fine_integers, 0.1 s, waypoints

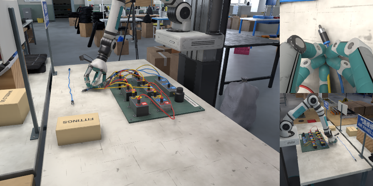R 621 113 23, 50 36 -79, -65 -45 -61, 16, tips 0 -14 142, 10 -3 141, 2 9 140, -17 18 139, -9 -2 140. Base. Camera 738 1217 437, -31 -87 -39, -94 34 0
62126,11281,2314,-22357,11697,-3834,1605,0,-1368,14241,975,-269,14060,241,906,14035,-1744,1793,13868,-919,-212,14010,0,0,0

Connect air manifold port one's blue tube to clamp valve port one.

63083,11383,1856,-22187,11334,-4171,2772,0,-1350,14659,1346,-468,14644,838,1067,14623,-2331,3246,14623,-1416,-433,14662,71,38,-2
